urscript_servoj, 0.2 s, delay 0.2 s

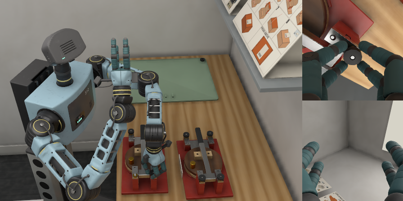R joints 67 28 -26 111 1 28 119, 349 -69 680, -26 60 76, 29 -70 66, 99, tips 19 -58 131, 19 58 131, -19 58 131, -19 -58 131. L joints 91 -3 -91 67 91 -89 -138, 471 -87 121, 0 0 -100, 87 -49 0, 15, tips 19 16 131, 19 -15 131, -19 -16 131, -19 15 131. Torso joints 724. Base. Camera 806 -1008 1282, -27 73 -63, 94 35 0
servoj([1.1621, 0.4893, -0.4553, 1.9370, 0.0132, 0.4926, 2.0794]) # right
rq_move(28) # right
set_thumb([0.019, -0.058, 0.131]) # right
set_index([0.019, 0.058, 0.131]) # right
set_middle([-0.019, 0.058, 0.131]) # right
set_ring([-0.019, -0.058, 0.131]) # right
servoj([1.5855, -0.0589, -1.5885, 1.1768, 1.5941, -1.5565, -2.4165]) # left
rq_move(220) # left
set_thumb([0.019, 0.016, 0.131]) # left
set_index([0.019, -0.015, 0.131]) # left
set_middle([-0.019, -0.016, 0.131]) # left
set_ring([-0.019, 0.015, 0.131]) # left
set_torso([0.724])
set_base([0.000, 0.000, 0.0000])

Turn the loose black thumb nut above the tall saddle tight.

servoj([1.1488, 0.4898, -0.4530, 1.9443, 0.0104, 0.4959, 2.0748]) # right
set_middle([-0.019, 0.057, 0.131]) # right
servoj([1.5821, -0.0583, -1.5969, 1.1812, 1.5901, -1.5483, -1.3454]) # left
rq_move(217) # left
set_thumb([0.018, 0.016, 0.131]) # left
set_index([0.019, -0.016, 0.131]) # left
set_ring([-0.019, 0.016, 0.131]) # left
set_torso([0.728])
set_base([0.000, 0.000, -0.0002])
